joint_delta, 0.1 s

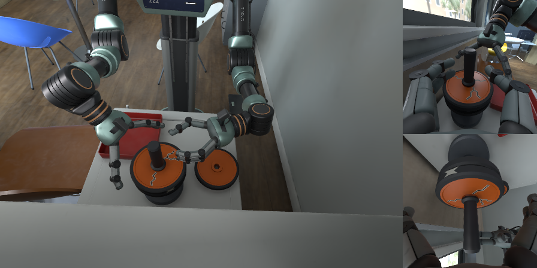R joints 51 -8 61 27 -95 -148, 689 -37 195, 20 55 -81, -94 34 0, 126, tips 0 -102 125, 12 100 130, -12 100 130. L joints 36 5 66 86 -73 14, 681 58 251, 34 -94 -7, -94 -34 0, 55, tips 0 37 146, 12 -35 147, -12 -35 147. Torso joints 772. Base. Camera 949 90 677, -57 5 -82, -1 100 7

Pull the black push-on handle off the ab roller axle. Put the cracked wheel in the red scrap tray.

R503482439485556483500t500499499i500502498m500502498 L522460462467519485491t500495500i500505500m500505500 B500500500
